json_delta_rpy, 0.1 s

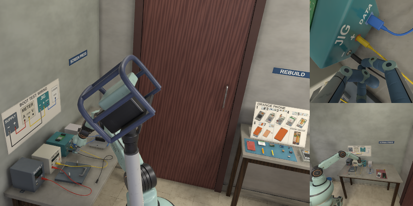R 550 -443 848, 47 1 -88, -88 -3 -47, 12, tips 0 25 108, 8 4 141, -7 4 141. Base. Camera -250 989 2006, 17 -88 -43, -97 -22 8

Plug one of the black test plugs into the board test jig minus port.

{"arm": {"position": {"x": 1.0, "y": -0.2, "z": 0.1}, "rotation": {"roll": 0.0, "pitch": -0.5, "yaw": 0.0}, "grip": 0.00}}
